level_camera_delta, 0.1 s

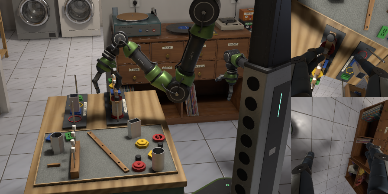R 464 958 2071, -20 86 47, -34 -51 79, 126, tips 0 -75 146, 12 74 147, -12 74 147. L -183 716 1569, 0 100 3, -89 1 -46, 75, tips 0 47 146, 12 -46 146, -12 -45 146. Base. Camera 1717, -1 44 90, 100 1 0

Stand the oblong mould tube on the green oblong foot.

R500500500i500500500m500500500 L559496435498488499501t500501500i500500500m500500500 B500500500
